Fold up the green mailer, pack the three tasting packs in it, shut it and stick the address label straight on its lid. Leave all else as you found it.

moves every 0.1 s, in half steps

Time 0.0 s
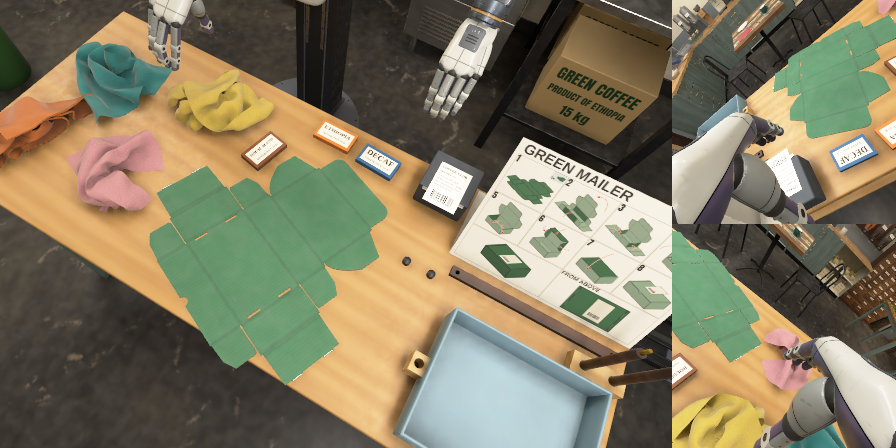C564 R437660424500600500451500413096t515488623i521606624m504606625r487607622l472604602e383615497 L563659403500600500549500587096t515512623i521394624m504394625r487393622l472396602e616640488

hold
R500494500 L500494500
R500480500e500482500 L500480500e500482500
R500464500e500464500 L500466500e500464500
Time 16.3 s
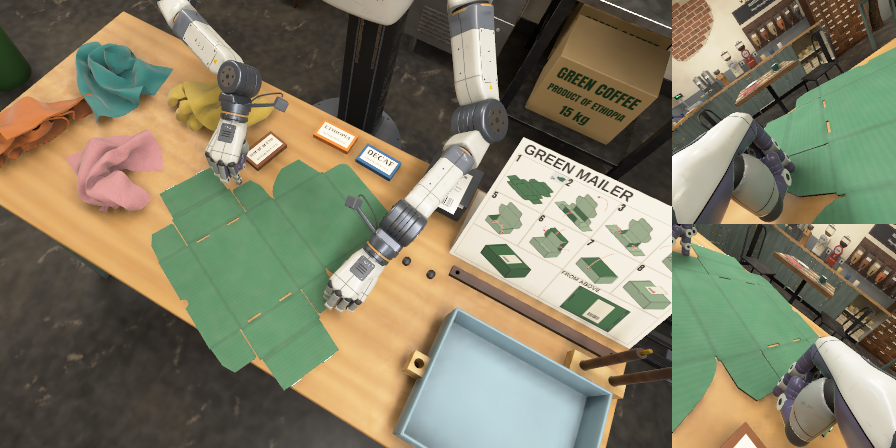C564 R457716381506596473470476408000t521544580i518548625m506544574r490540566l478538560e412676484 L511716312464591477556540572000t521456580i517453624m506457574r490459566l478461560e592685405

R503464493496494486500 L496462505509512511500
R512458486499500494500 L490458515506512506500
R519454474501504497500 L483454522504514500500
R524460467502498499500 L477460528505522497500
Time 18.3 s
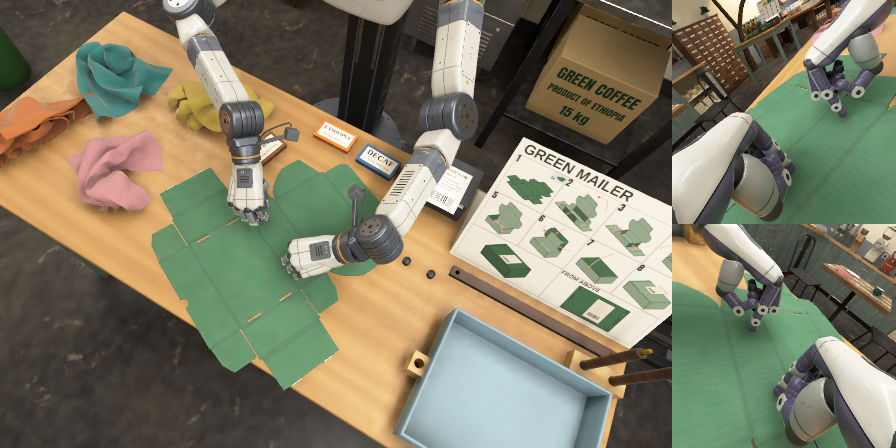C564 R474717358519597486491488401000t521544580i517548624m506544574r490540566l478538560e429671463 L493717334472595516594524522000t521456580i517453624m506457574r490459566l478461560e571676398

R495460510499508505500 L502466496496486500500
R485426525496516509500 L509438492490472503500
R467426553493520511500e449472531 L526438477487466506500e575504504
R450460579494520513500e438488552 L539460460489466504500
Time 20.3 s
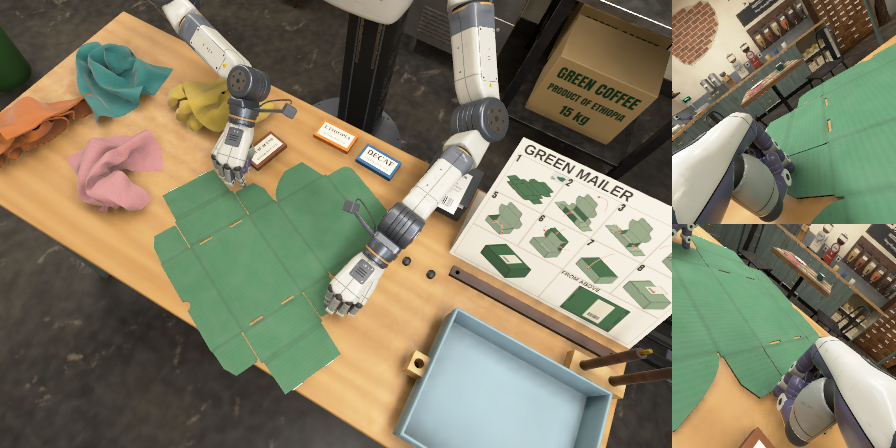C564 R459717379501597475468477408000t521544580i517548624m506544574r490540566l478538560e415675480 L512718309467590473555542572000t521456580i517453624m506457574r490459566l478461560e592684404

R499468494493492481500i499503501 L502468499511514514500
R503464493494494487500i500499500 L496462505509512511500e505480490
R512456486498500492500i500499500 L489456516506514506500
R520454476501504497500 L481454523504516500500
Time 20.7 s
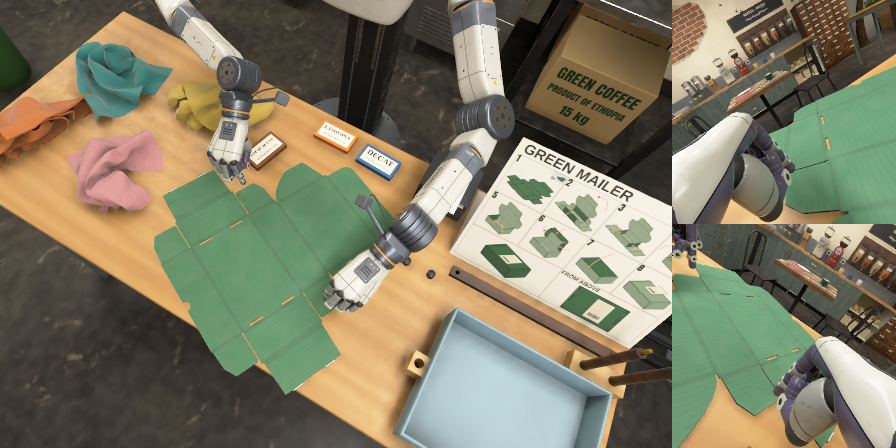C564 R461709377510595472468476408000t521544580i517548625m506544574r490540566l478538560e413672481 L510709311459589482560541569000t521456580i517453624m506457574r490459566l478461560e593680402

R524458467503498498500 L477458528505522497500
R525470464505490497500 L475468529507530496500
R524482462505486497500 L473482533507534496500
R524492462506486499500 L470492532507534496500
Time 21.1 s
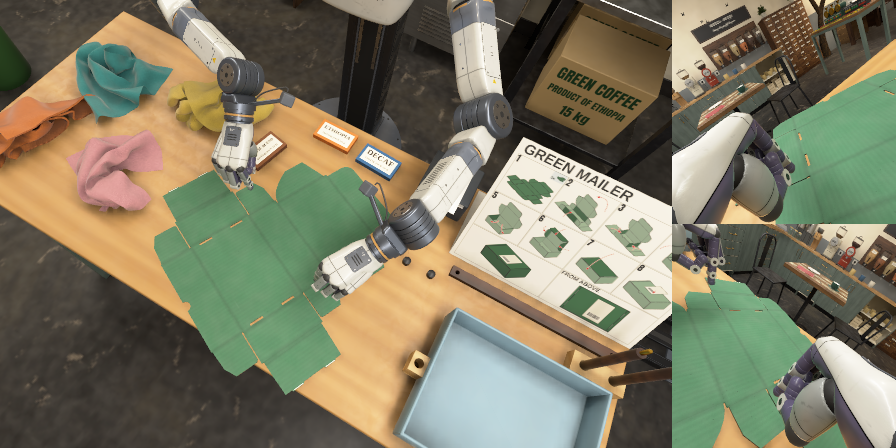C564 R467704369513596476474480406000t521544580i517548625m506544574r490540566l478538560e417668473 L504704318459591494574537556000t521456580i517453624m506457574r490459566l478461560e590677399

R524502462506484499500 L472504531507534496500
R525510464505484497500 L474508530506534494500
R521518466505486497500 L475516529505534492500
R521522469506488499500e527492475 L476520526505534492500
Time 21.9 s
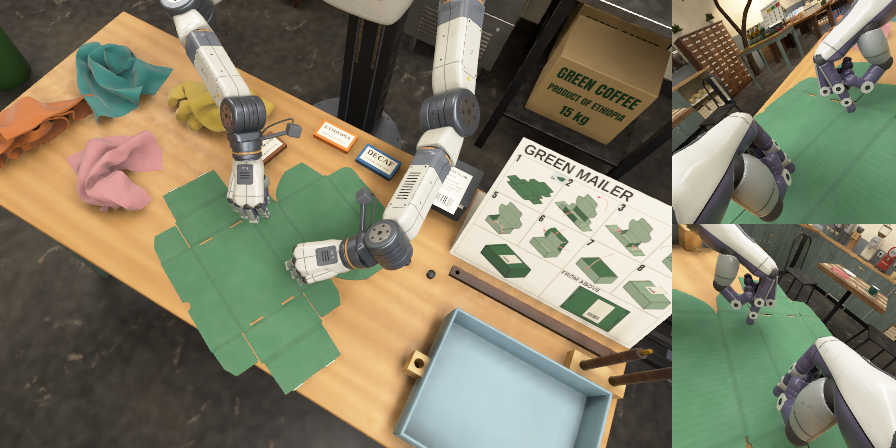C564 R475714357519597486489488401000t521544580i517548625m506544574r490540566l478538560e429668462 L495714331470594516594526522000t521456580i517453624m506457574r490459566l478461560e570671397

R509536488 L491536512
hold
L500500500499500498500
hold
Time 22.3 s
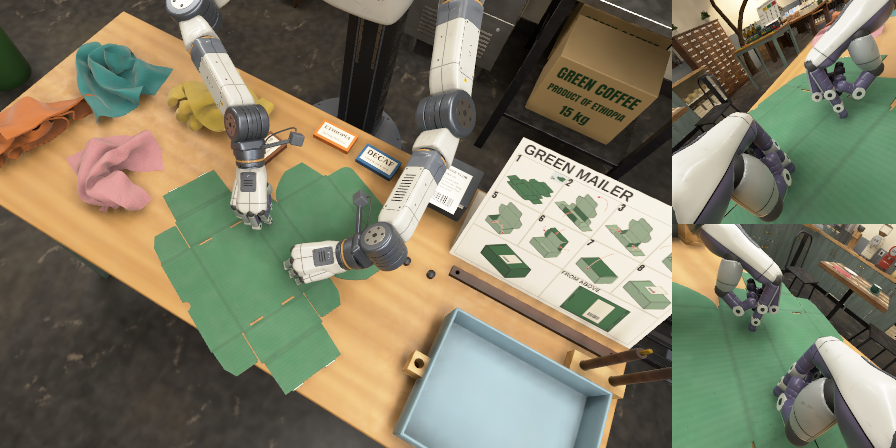C564 R476717355519597486488488401000t521544580i517548625m506544574r490540566l478538560e432670461 L494717332471594516594526521000t521456580i517453624m506457574r490459566l478461560e568673397

hold
hold
R495464510499506505500 L503472498497486502500
R487428522496514509500 L507442496492472502500
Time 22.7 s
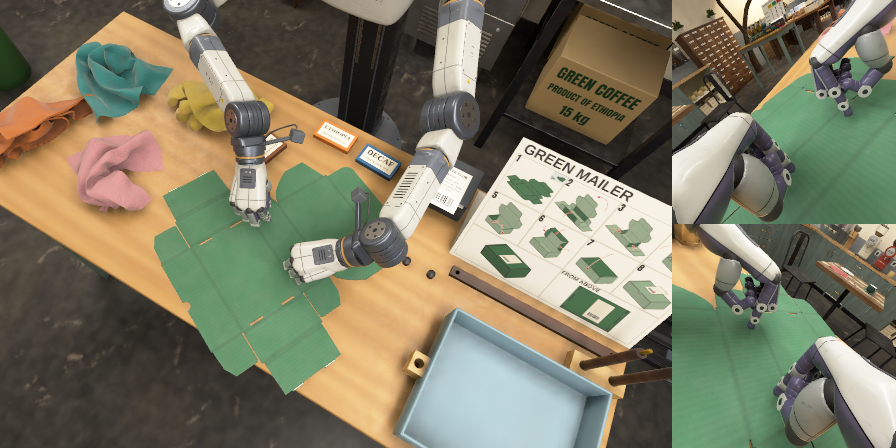C564 R475713357516597485486487402000t521544580i517548625m506544574r490540566l478538560e431669461 L494714331470594513593526526000t521456580i517453624m506457574r490459566l478461560e571674398

R472426547495518510500e452470525 L522438482489466504500e584510503
R456458574496518512500e436482545 L536458462489466504500
R441478587496518512500e431494560 L544478445489466504500
R437486589496518512500e436498564 L545486440489466504500
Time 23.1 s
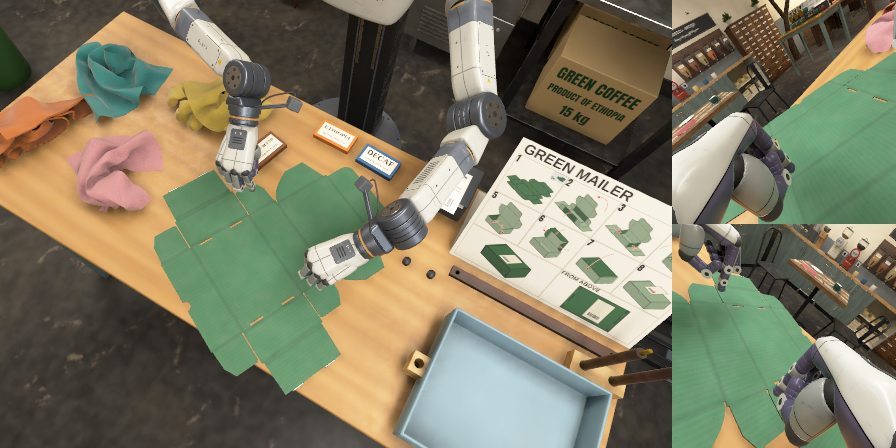C564 R465704372505598479474481405000t521544580i517548625m506544574r490540566l478538560e419665469 L501705322466594497583532546000t521456580i517453624m506457574r490459566l478461560e586675398

R449508578496518512500e454508556 L549488438489464504500
R463538562496518512500e475520541 L550488439489464504500
R481540535498512508500e490520522 L549490438488464503500
R491520512e498510508 L545494440488464503500
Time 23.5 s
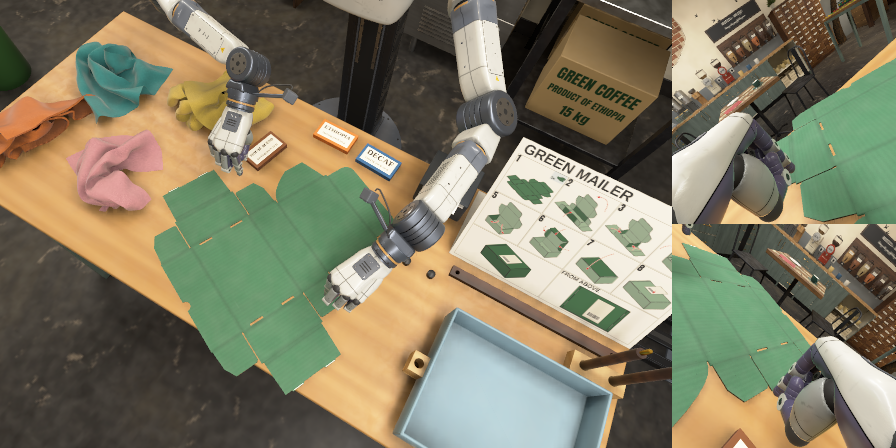C564 R459709382496597476466476409000t521544580i517548625m506544574r490540566l478538560e412668479 L512703308466592480568539563000t521456580i517453624m506457574r490459566l478461560e591674399

L538516451488464503500
R500500500 L525544471488466503500
R503518498 L508562490492476502500
R503542493 L497560502
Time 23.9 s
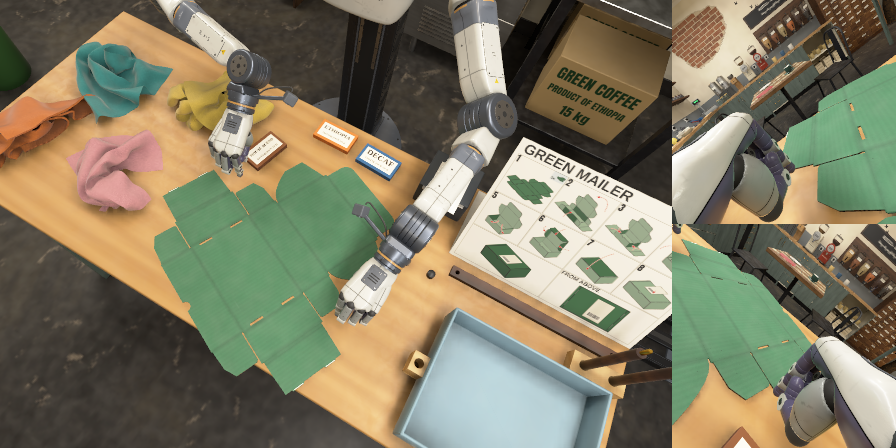C564 R459711382496597476466476409000t521544580i517548625m506544574r490540566l478538560e412669479 L516711302469589468553544572000t521456580i517453624m506457574r490459566l478461560e593678401

R505550492 L494552506
R505544492 L494544506
R511528487 L491526512502500499500
R515510479 L486510523503502498500
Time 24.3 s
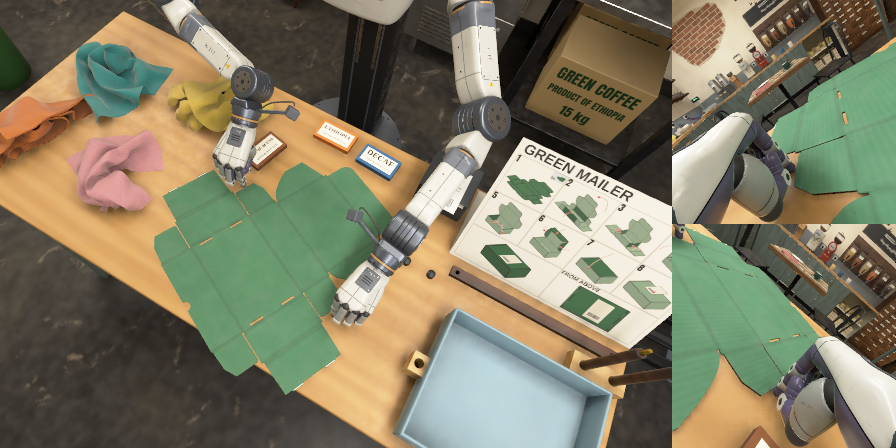C564 R460718380496597476466476409000t521544580i517547624m506544574r490540566l478538560e415674478 L515719304470590468553544573000t521456580i517453624m506457574r490459566l478461560e591682402

R515494482498496492500 L487492517507508503500
R510482489494490483500e487492510 L492482507512516512500
R499472494493490481500i500503501e478486518 L498472501511516514500
R499464494493492485500i500501500 L498464504509514511500
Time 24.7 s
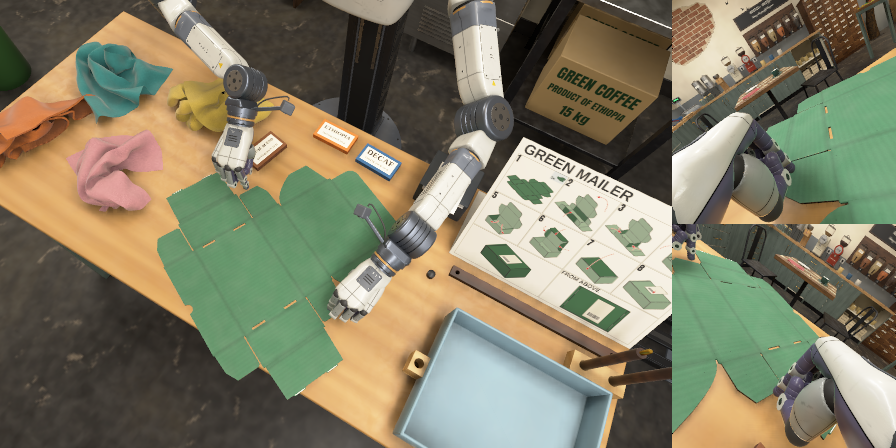C564 R462715377508596473469476408000t521544580i517548625m506544574r490540566l478538560e414672479 L512715307461589477557543570000t521456580i517453624m506457574r490459566l478461560e592680401

R509458488498500492500 L492458514506512506500
R519452477500506496500 L485452521505514501500
R526456466502500499500i500502501 L479458527506522499500
R525468464503492498500i500502501 L475468529505528497500
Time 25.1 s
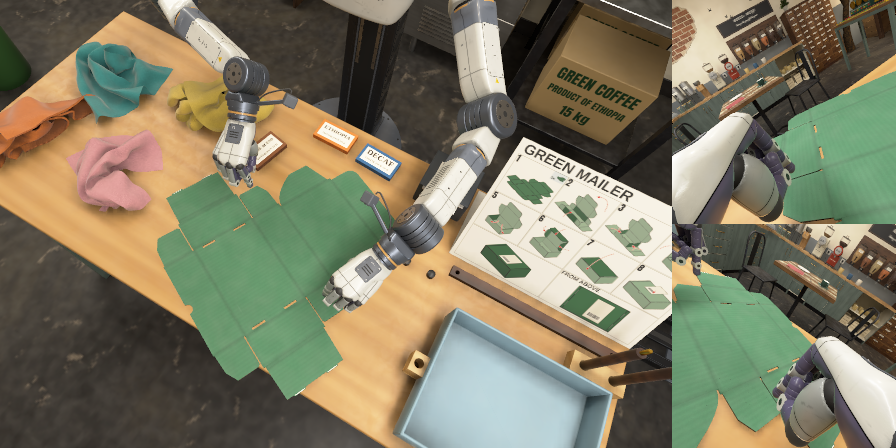C564 R466705372510596473468477408000t521544580i518546624m506544574r490540566l478538560e416669475 L509705312458590486565540564000t521456580i517453624m506457574r490459566l478461560e592677400

R524482462505486497500 L473480533505532497500e481482488
R524490462507484496500i499501500 L471490534507534496500
R524500462508486498500 L473498533506534494500
R524508462506486499500 L472510531506534494500
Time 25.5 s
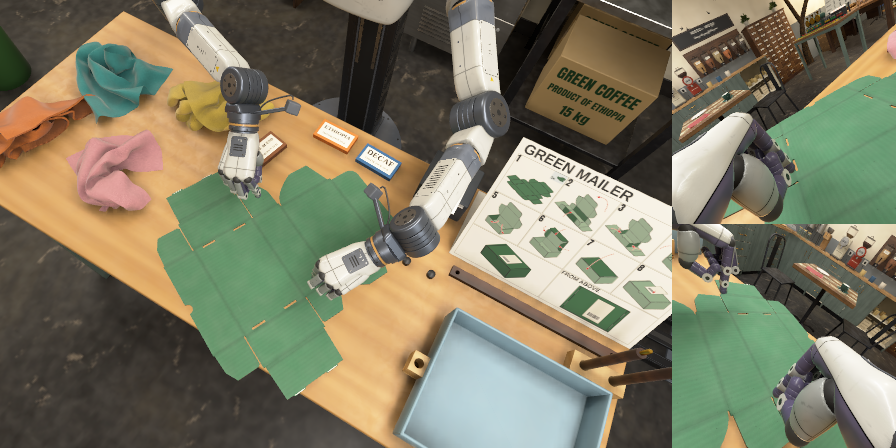C564 R470704365515597478476482404000t521544580i518546624m506544574r490540566l478538560e421666468 L504704319459591498579536550000t521456580i517453624m506457574r490459566l478461560e587674398

R521516466505486497500 L474516527506534494500
R521520469505486497500i500502501 L474520527506534494500
R519526470504488500500e529496475 L476524526505532492500
R520532471504492500500 L478530525505532492500
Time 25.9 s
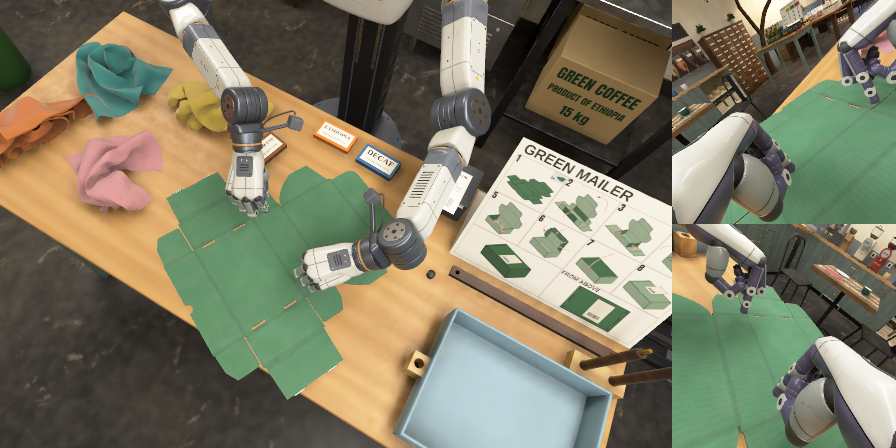C564 R475709358518597485487487402000t521544580i518547624m506544574r490540566l478538560e427665462 L498709326466593512591530528000t521456580i517453624m506457574r490459566l478461560e575670396

R518542475 L480542524503522493500
R517552478 L481550523501512495500
R511540487 L490540515
hold
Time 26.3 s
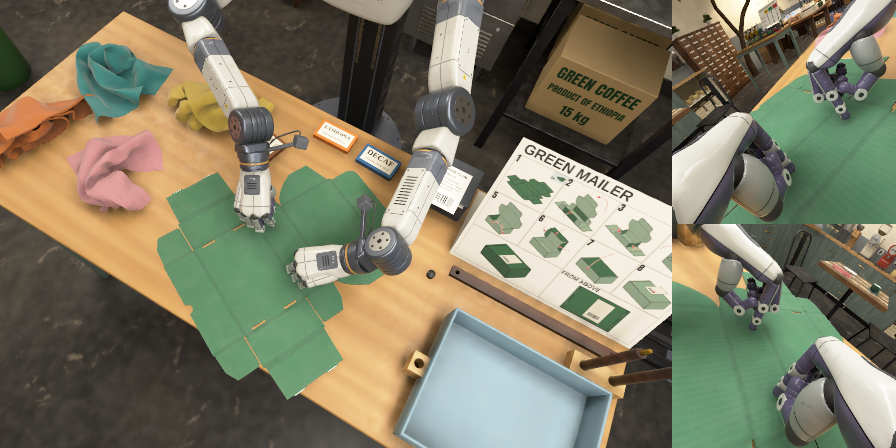C564 R478717354518597486487488402000t521544580i518547624m506544574r490540566l478538560e434668459 L496717330469594516594527521000t521456580i517453624m506457574r490459566l478461560e567670397

R499500498 L501502502
hold
R500500500
R500500500 L501500497
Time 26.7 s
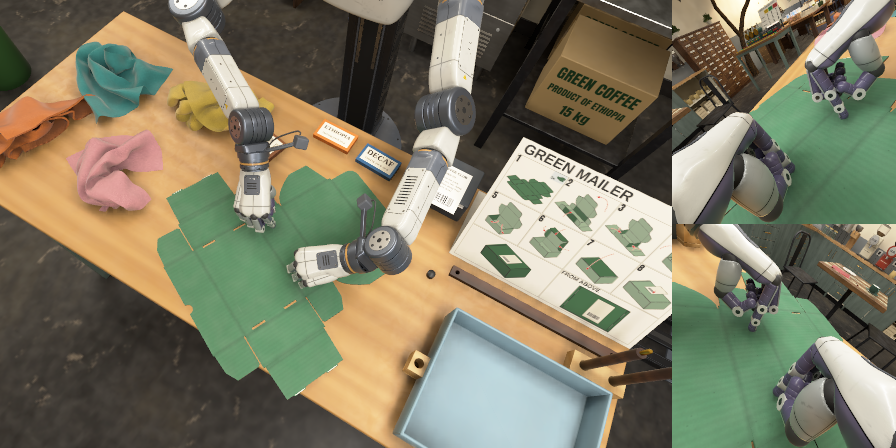C564 R478717354518597485487488402000t521544580i518547624m506544574r490540566l478538560e434669459 L496717330470594516594527521000t521456580i517453624m506457574r490459566l478461560e567670397

R495480510498506504500 L504482495497490499500
R486454523497512507500 L508456493494480501500
R476450542496514509500 L518454484490472503500
R464474564496514509500e444490539 L530474465489468504500
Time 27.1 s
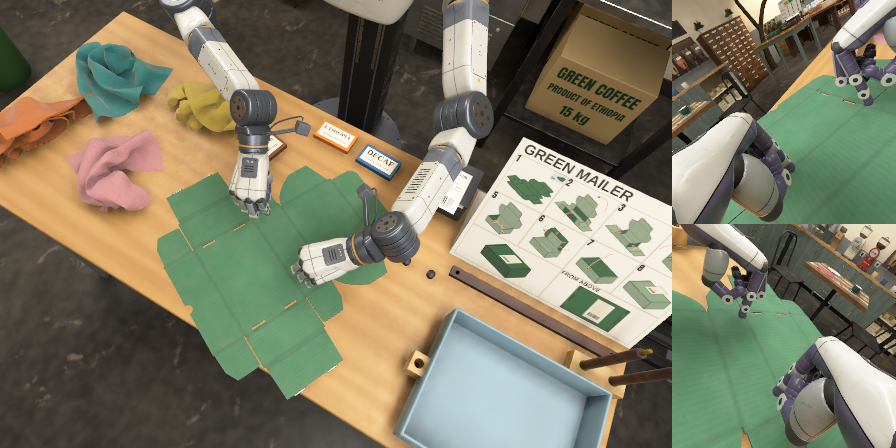C564 R475710360512598482480484403000t521544580i518547624m506544574r490540566l478538560e429667461 L498710326467594506590529533000t521456580i517453624m506457574r490459566l478461560e578673397

R449496578496516512500e436500553 L540494450490466503500e546504503
R444504581496516512500e439504558 L542500442490468503500
R454516575497516511500 L543500444489468504500
R465538561497516511500 L546502444489466504500
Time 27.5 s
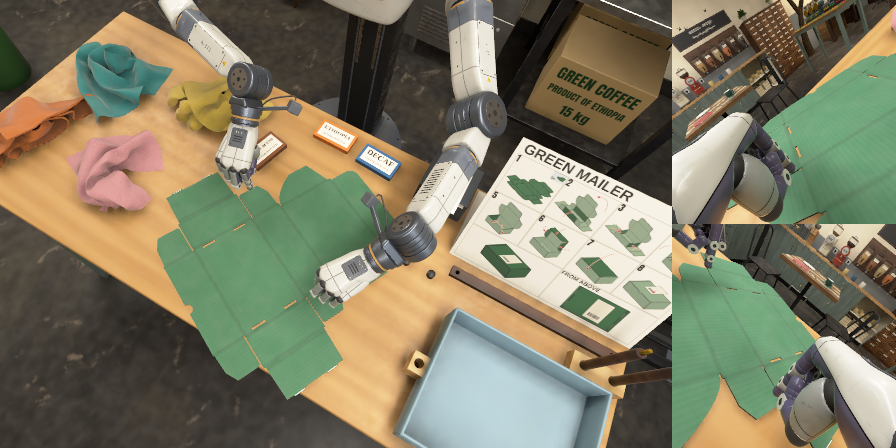C564 R465710374503597478471479406000t521544580i518547624m506544574r490540566l478538560e417667473 L506709316465593493580534549000t521456580i517453624m506457574r490459566l478461560e586674398

R479550538498514508500 L546502444489466504500
R492548514499510505500 L542502442489468504500
R498532501500506504500 L536516450489466502500
L528538465489466502500
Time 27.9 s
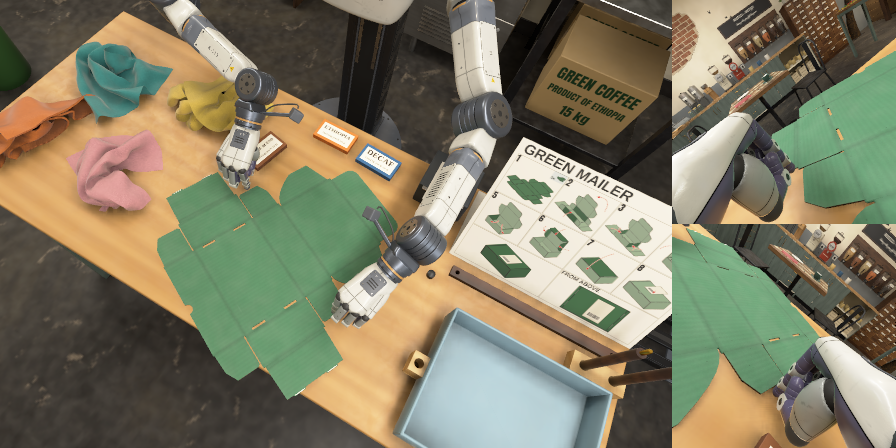C564 R462718379496597476465476409000t521544580i518547624m506544574r490540566l478538560e416673476 L515711303466591476563541566000t521456580i517453624m506457574r490459566l478461560e589675399

L515550482489470502500
Ri499501500 L502546496492478502500
L497530502494486501500
L498514501
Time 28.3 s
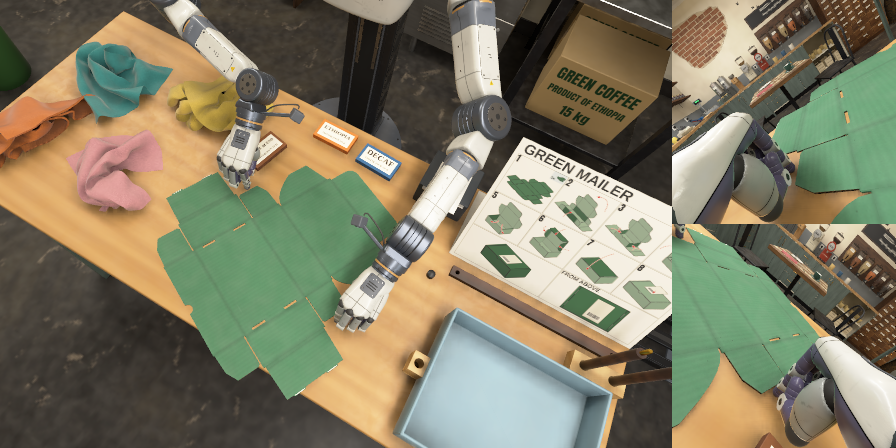C564 R462719379496597476465476409000t521544580i517547624m506544574r490540566l478538560e417673476 L516719301469589466553546572000t521456580i517453624m506457574r490459566l478461560e591680401

Ri499502501
Ri499503501 Li500499500
hold
R501508497 L497504502i500498501
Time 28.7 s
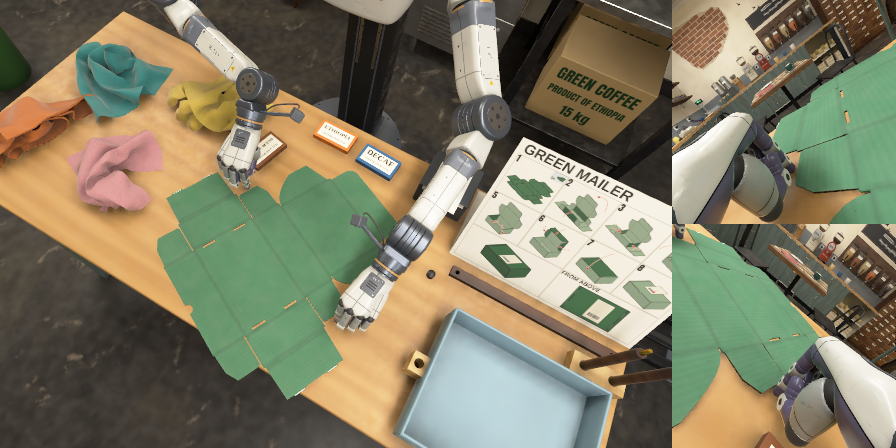C564 R462718379496597476465476409000t521544580i517548625m506544574r490540566l478538560e417673476 L516719301469589466553546572000t521456580i518454624m506457574r490459566l478461560e591680401

R504508491 L492504507502500499500
R508508486 L490506511503500498500i499497501
R511508484 L490506511
R511508487 L492506510
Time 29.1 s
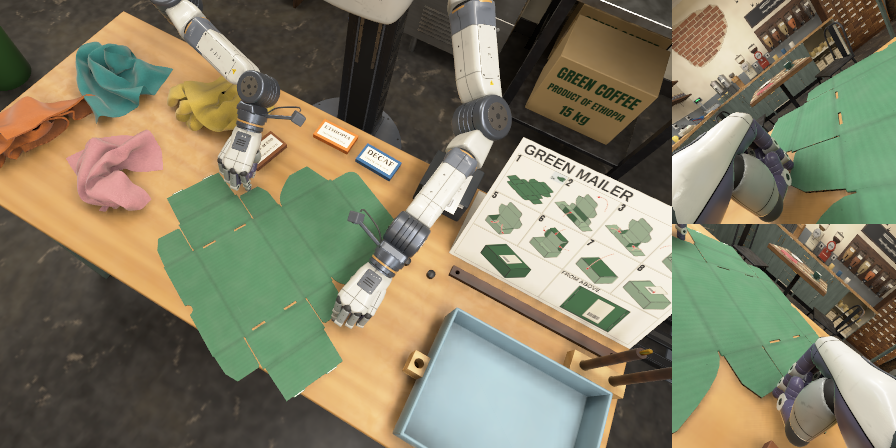C564 R462718377495597476465476409000t521544580i518545623m506544574r490540566l478538560e418673474 L516719303470589466553545572000t521456580i516447626m506457574r490459566l478461560e591681402

Li500503499
Ri499506502 L491506505503502501500i501504499
R506508494500498500500i499507502
Li501504499
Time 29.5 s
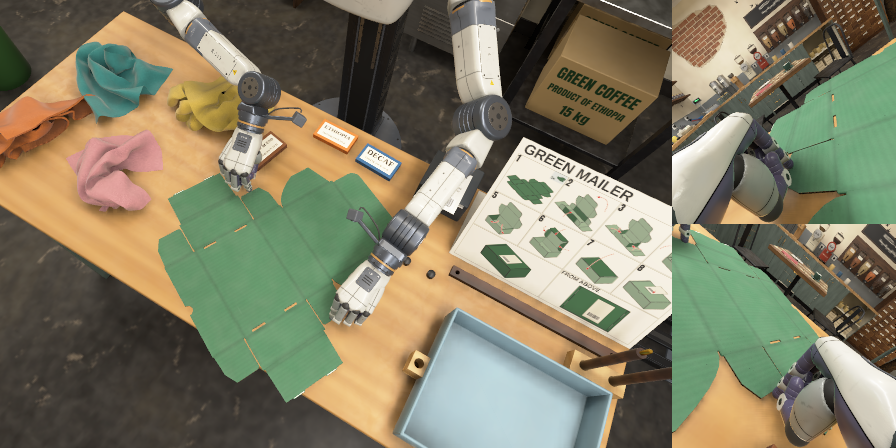C564 R463718376495597476465476409000t521544580i518545623m506544574r490540566l478538560e419673474 L515718304469589467553545572000t521456580i516447626m506457574r490459566l478461560e592681402

Ri499506502 Li501506498
hold
R506506499i499507503 L501506497501508497500i501506498
R508504502i499506502 L508502493497522495500i501506498
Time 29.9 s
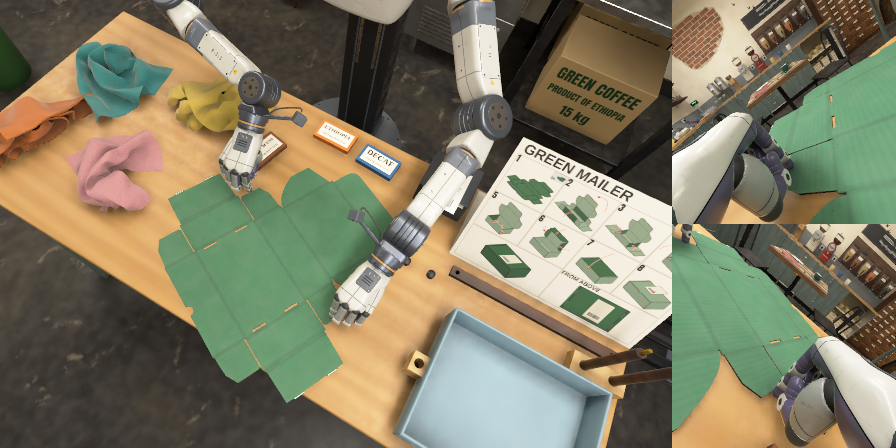C564 R463718377495597476466476409000t521544580i517547624m506544574r490540566l478538560e419673474 L515718304469589468556545570000t521456580i517448626m506457574r490459566l478461560e592680402

R508500505e497494499 L513498490494532494500
R507496508i499506502 L514494489492536495500i501505498
R503494510 L513492487492534495500i501504499
R500494512i500501500 L512494486492530495500i500503499
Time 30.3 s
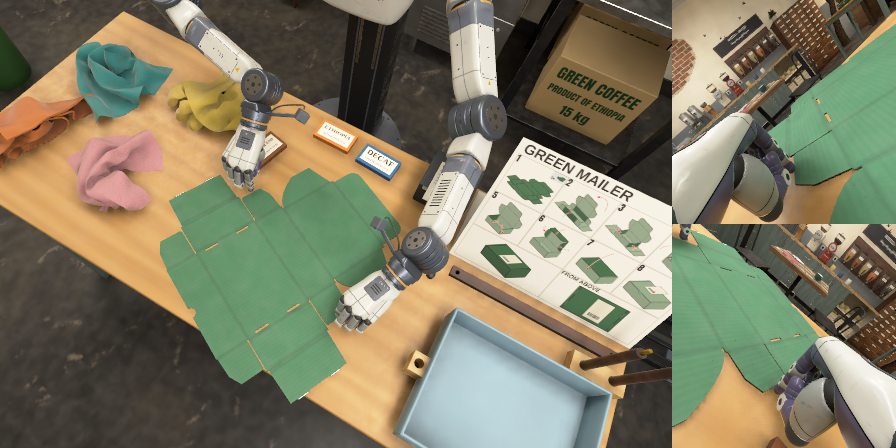C564 R465718378496597476466476409000t521544580i517552626m506544574r490540566l478538560e418672474 L518717301465589471573545552000t521456580i518454624m506457574r490459566l478461560e588678400

R498500508i500497499 L509502488493522497500i500501500
R500510504 L504514495i500498501
R503514501 L502516499
R502510499 L501510502
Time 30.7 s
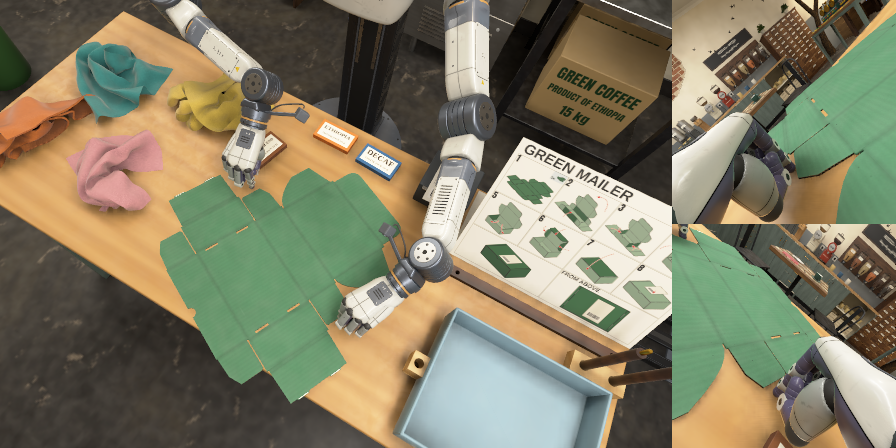C564 R464718379495597476466476409000t521544580i517547624m506544574r490540566l478538560e418673475 L518719301464589472576546545000t521456580i518453624m506457574r490459566l478461560e581676399

R502508496 L499506503i499499500
R506508491 L494506506
R509508488i500502501 L492506510
R511508487 L491506512i499498501
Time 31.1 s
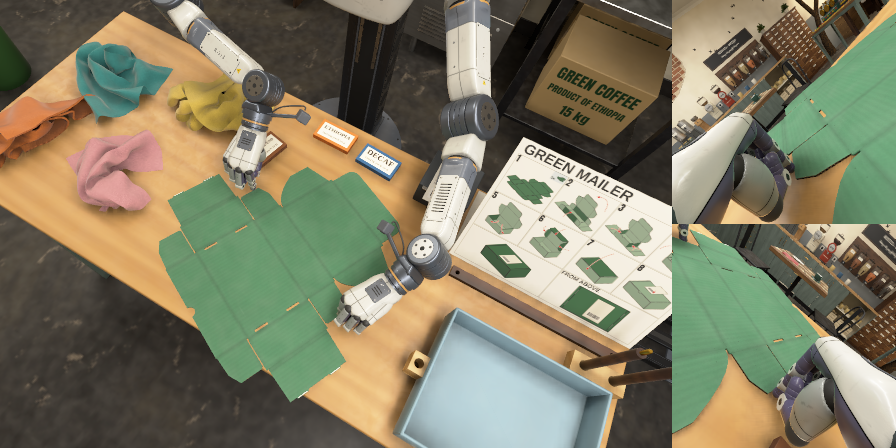C564 R465718378495597476465476409000t521544580i518545623m506544574r490540566l478538560e419673474 L518719302464589472576546546000t521456580i517453624m506457574r490459566l478461560e583678399

R510508489i499504501 L492506510
R511508491501500497500i499506502
Ri499508503 Li500501500
Li500501500
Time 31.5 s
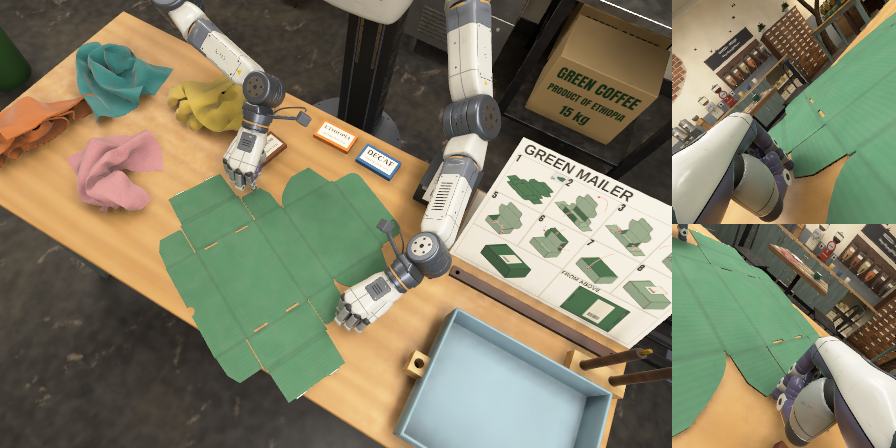C564 R465718377495597476465476410000t521544580i518542622m506544574r490540566l478538560e419673473 L518719302464589471576546546000t521456580i517449626m506457574r490459566l478461560e585678400

Ri498510504 Li500503499
R509502495500496496500i498511504 L491502505504502502500i500504499
R509494492497494490500i498510503 L495492508507504503500
R510484489494492487500i498511504 L495484508508506505500
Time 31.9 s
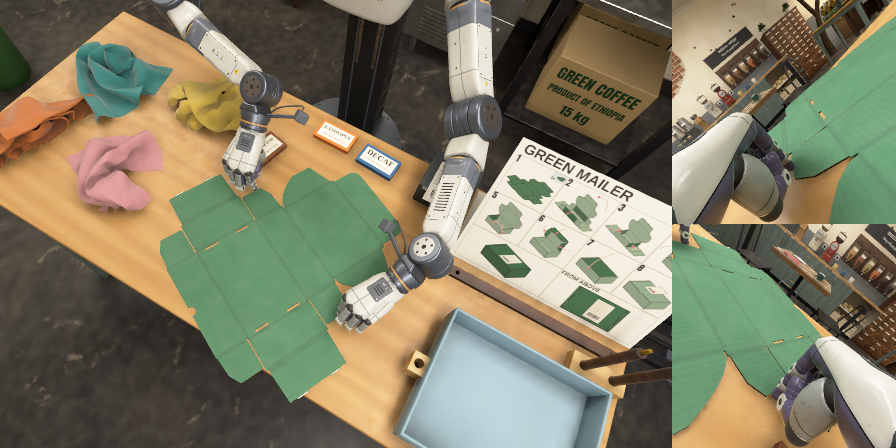C564 R466718377500597476466477409000t521544580i518542622m506544574r490540566l478538560e419673474 L518718302463589473576545547000t521456580i517450625m506457574r490459566l478461560e585678400

R511476491492490484500i498511504 L492478510508506509500i501504499
R509472492492490484500 L487476513508506509500i501504499
R510474489496494489500i498514504e493486500 L485480514509506506500i501505498
R512480488 L487488513
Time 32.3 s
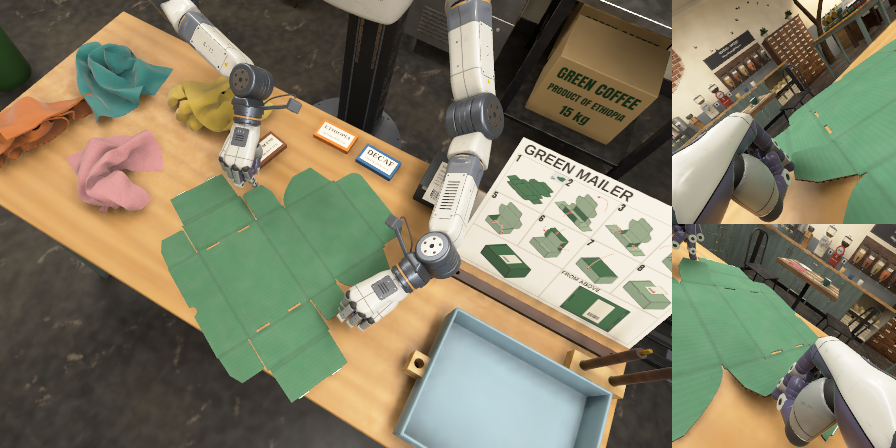C564 R466713376509596473468477408000t521544580i518542622m506544574r490540566l478538560e416672476 L518712303458588478574547547000t521456580i517451625m506457574r490459566l478461560e585676399

R510490489498498497500i498515505 L488500512505504501500
Ri497515505 L491506508
Ri500496499 Li500498501
Ri501493498 Li499497501
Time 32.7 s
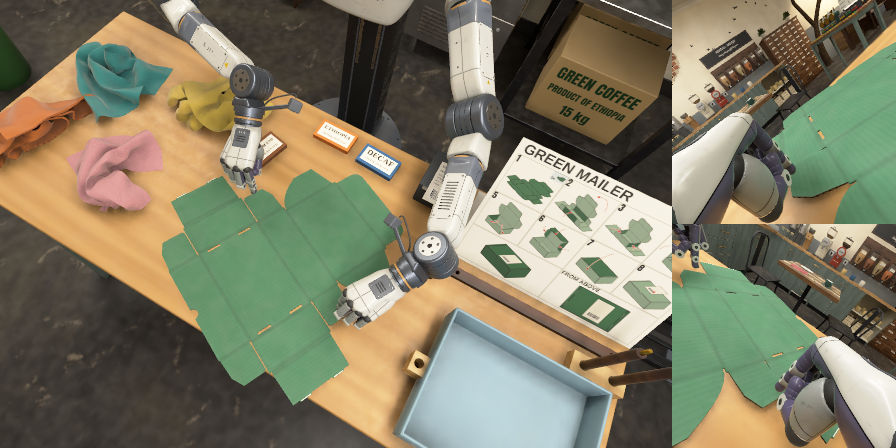C564 R468712375510595472469476408000t521544580i516556627m506544574r490540566l478538560e416671475 L517713305458588480575547547000t521456580i518455623m506457574r490459566l478461560e585676399

Ri501493498 Li500498501
R499502503501502502500 L502502499i500498501
R497506507502504508500 L510506489496498498500i500498501
R497510511504506514500 L519510481492494495500
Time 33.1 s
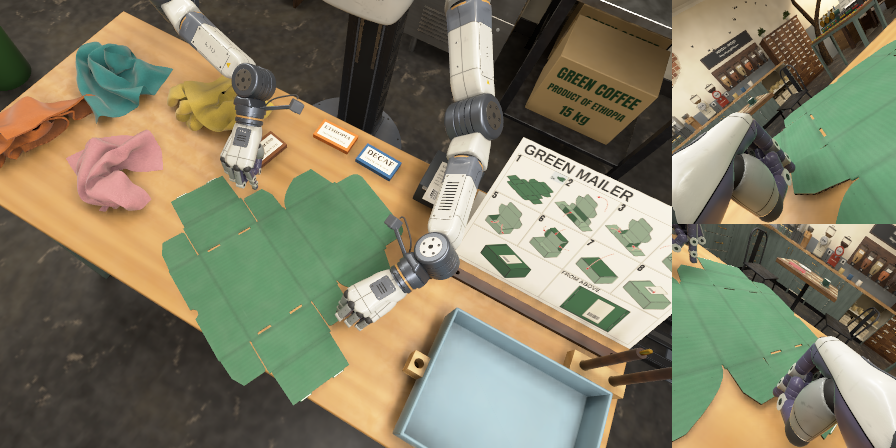C564 R467713376506596473468476408000t521544580i517547624m506544574r490540566l478538560e416671475 L518713303459588478575547547000t521456580i518452624m506457574r490459566l478461560e585676399

R497510514506508517500 L523512477490492495500
R498512513508508516500 L522514478491492494500
R498524508503506510500 L512524486
R500534500 L502532496497498499500
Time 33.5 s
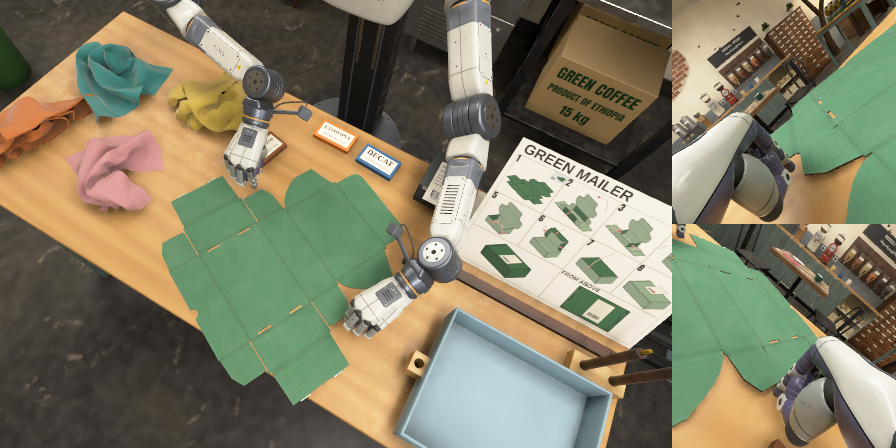C564 R466717378496597476466476409000t521544580i517547624m506544574r490540566l478538560e418672473 L522717299462588472575547548000t521456580i518452625m506457574r490459566l478461560e584676398

R506526494 L495526508
R511510487 L491510512
R512506486i500502501 L489504516
R511504484 L489502513
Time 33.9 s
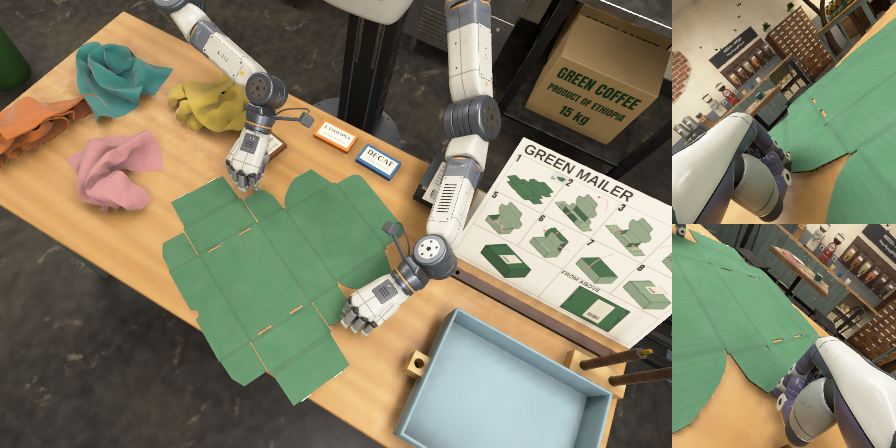C564 R467718376495597476465476409000t521544580i518544623m506544574r490540566l478538560e420673472 L521719301463588471574547548000t521456580i517450625m506457574r490459566l478461560e585679400

R511492487498494489500i499503501 L488490512507504503500i500502499
R511480491493488481500i499506502e482492513 L486478511511508507500
R508468490492488479500 L484470512512510509500i500503499
R512462488493492485500i498511504 L483468515513510506500i501508497
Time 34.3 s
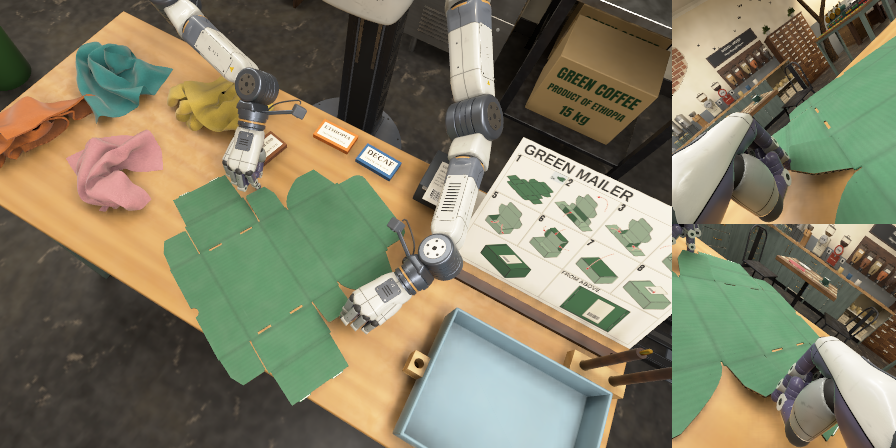C564 R468714375507596473468477408000t521544580i519540621m506544574r490540566l478538560e418672474 L520713303458588478574547548000t521456580i517448626m506457574r490459566l478461560e586677399

R520454476497498490500i498513505 L477462523514510508500i501509497
R529450464500502496500i498514505 L470458532516512507500
R536456450505496497500i498512504 L468462540514516503500i500504499
R539470444508484498500i499508502 L465470547511520498500e508488498
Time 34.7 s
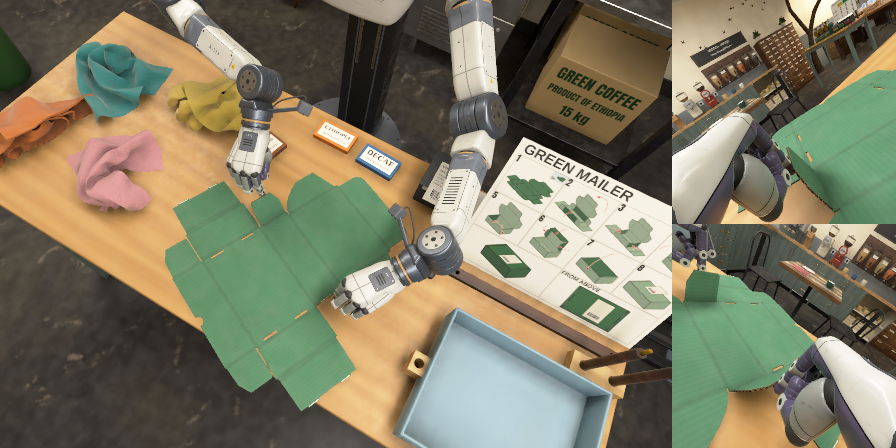C564 R474705367511596475470479407000t521544580i517553626m506544574r490540566l478538560e421668468 L514705310454588490577545545000t521456580i518456623m506457574r490459566l478461560e587675398

R536488441509478495500i499507502 L459488553510522497500i500499501e501492497
R536508443509478495500i499504501 L459508553510522497500e490500499
R535530446510480497500i499501500 L460530550510522497500i500498501e479508501
R533542450508482498500 L466544544507520496500i500499500
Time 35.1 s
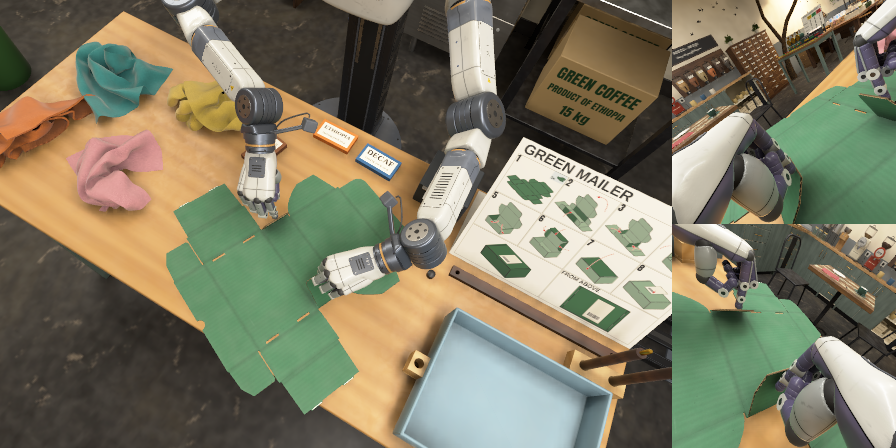C564 R481708355517597484484487402000t521544580i516555626m506544574r490540566l478538560e431665459 L506708322456590503585540535000t521456580i518454624m506457574r490459566l478461560e585675398

R526554461i500499500 L474554534503514498500i499499500
R518558472502498499500i500498500 L481556526i499498501
R510540485i500497499 L489538516i499497501
Ri500498499 Li499497501
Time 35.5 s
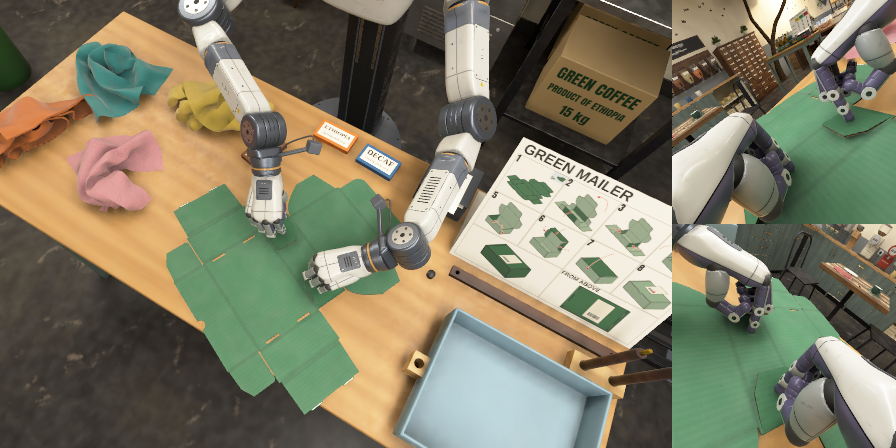C564 R485716350518597486487488402000t521544580i516552626m506544574r490540566l478538560e440668455 L502717327457590506586539532000t521456580i517452624m506457574r490459566l478461560e583679400

Ri500498499 Li500499500
Ri500497499 L501502497i500501500
R501504502500502500500i501496499e497494499 L501496497i500502500
R502466503497510499500i501495499 L502460499501496502500
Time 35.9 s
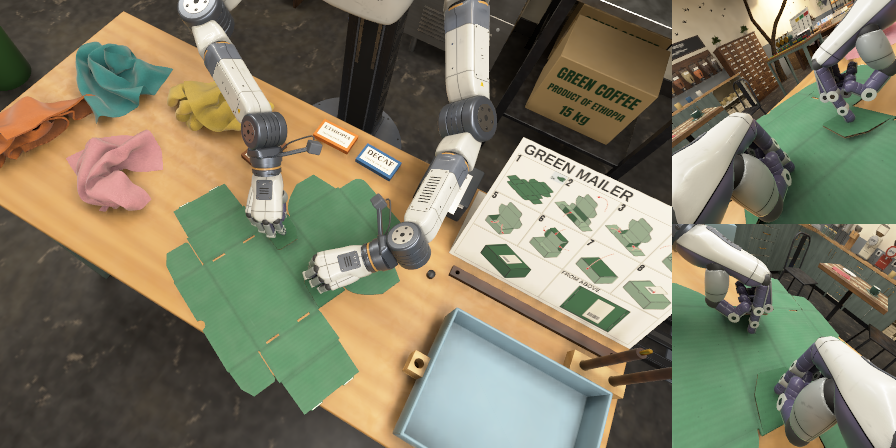C564 R485716350518597485485487402000t521544580i517550625m506544574r490540566l478538560e439668455 L502716326457590506586539532000t521456580i517452624m506457574r490459566l478461560e583679400

R501424506496520500500i501494498 L503420498500492504500i500501500
R491404524494524501500i501493497 L515404486499490505500i500499500
R478418544494524501500i500499500 L529414471499490505500
R461462563493526500500i500501501e440494536 L548446448499490505500
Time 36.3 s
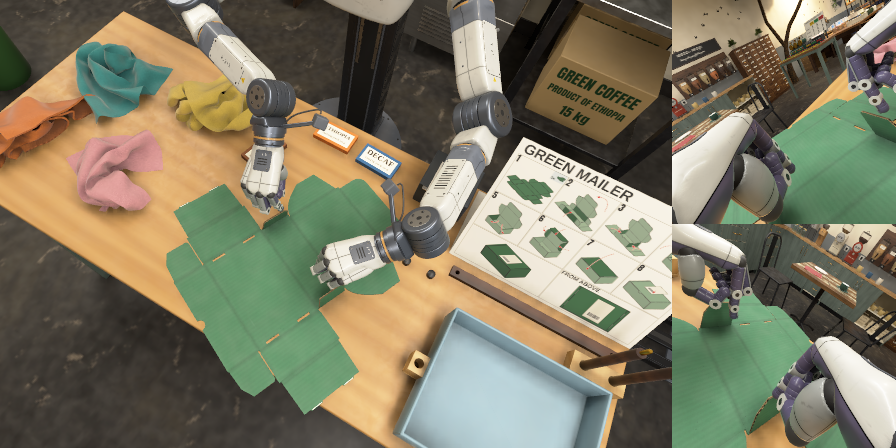C564 R482698356515596477469482407000t521544580i518545623m506544574r490540566l478538560e434662457 L506698322453588502582543538000t521456580i518454624m506457574r490459566l478461560e589674398

R455508569493526500500e443514544 L561482431499490505500i500498501
R472558547494524501500i500502501e473538533 L563510427499490505500i500498501
R491586517494522501500e508552514 L558530437499490505500
R504594500496520500500e529556501 L537562464499490505500
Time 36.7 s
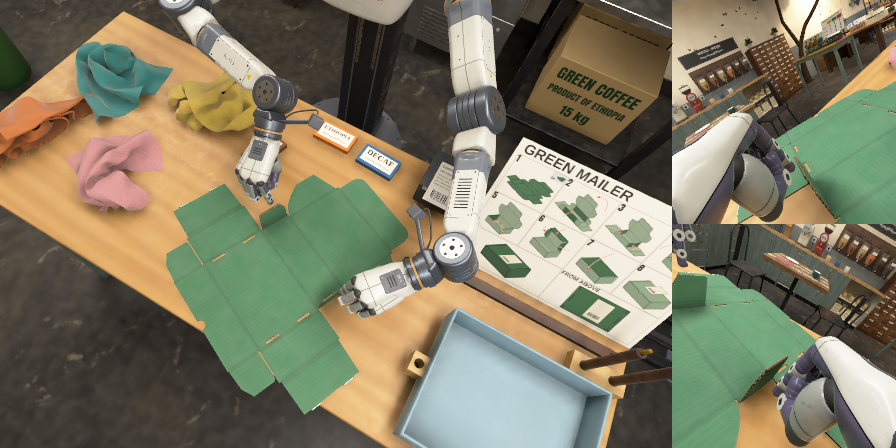C564 R477711364510595470454478414000t521544580i518547624m506544574r490540566l478538560e428669463 L519701308449586498577547544000t521456580i518452625m506457574r490459566l478461560e583668395

R509580495496518500500e532546499 L513590490499490505500
R505548497497512502500 L497594507498490504500
R503518498 L494576509498492504500
R505506492 L491546512
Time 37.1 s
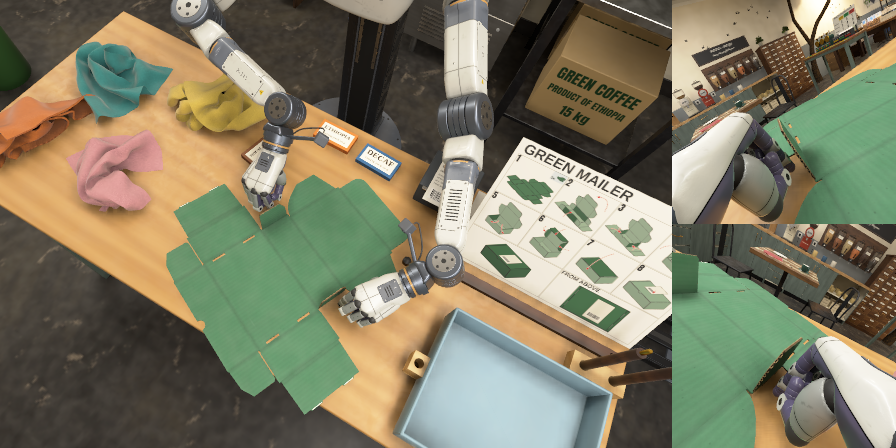C564 R478718363507594467448475418000t521544580i518547624m506544574r490540566l478538560e432675463 L518718309447584494573549547000t521456580i518452625m506457574r490459566l478461560e580675398

R511506484i499501500 L484520517502498499500
R517506478 L484504519
R518506480i499501500 L486504520
R512504486i499502501 L489502513i499500500
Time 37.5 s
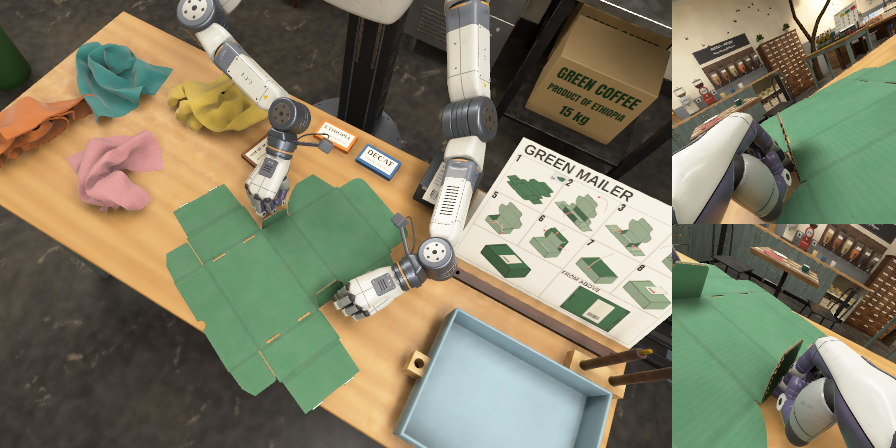C564 R480718360506594467447475419000t521544580i518545623m506544574r490540566l478538560e436675460 L516719312448585493573549548000t521456580i517452625m506457574r490459566l478461560e584680401

R509500492501498497500 L489496509502502499500
R503482493508494493500i499505502 L489478513509498492500e531490497
R495462496513488490500i499506502 L488460523516492483500
R483462503511478491500 L492466540516482481500i500502499
